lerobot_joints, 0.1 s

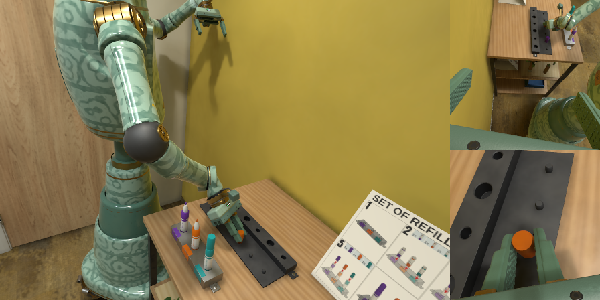R joints 18 54 -67 89 13 -74 -41, 373 -451 39, 50 -50 -71, -71 -70 0, 20. L joints 54 71 -20 119 -87 98 -61, 362 243 564, 16 -75 -64, -98 -18 -3, 110. Torso joints 495. Base. Camera 121 -985 636, 26 85 -46, 97 -23 12
{"right_j1.pos": 17.6, "right_j2.pos": 53.6, "right_j3.pos": -67.2, "right_j4.pos": 89.3, "right_j5.pos": 12.6, "right_j6.pos": -74.4, "right_j7.pos": -41.0, "right_grip.pos": 18, "left_j1.pos": 54.0, "left_j2.pos": 71.4, "left_j3.pos": -20.0, "left_j4.pos": 118.6, "left_j5.pos": -86.9, "left_j6.pos": 98.3, "left_j7.pos": -61.4, "left_grip.pos": 100, "t1.pos": 494.6, "forward.pos": 0.0, "left.pos": 0.0, "turn_left.pos": 0.0}

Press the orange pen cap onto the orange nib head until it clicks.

{"right_j1.pos": 15.9, "right_j2.pos": 58.7, "right_j3.pos": -64.1, "right_j4.pos": 99.4, "right_j5.pos": 18.8, "right_j6.pos": -82.5, "right_j7.pos": -39.1, "right_grip.pos": 0, "left_j1.pos": 54.0, "left_j2.pos": 71.5, "left_j3.pos": -19.9, "left_j4.pos": 118.6, "left_j5.pos": -86.8, "left_j6.pos": 98.3, "left_j7.pos": -61.4, "left_grip.pos": 100, "t1.pos": 494.7, "forward.pos": 0.0, "left.pos": 0.0, "turn_left.pos": 0.0}
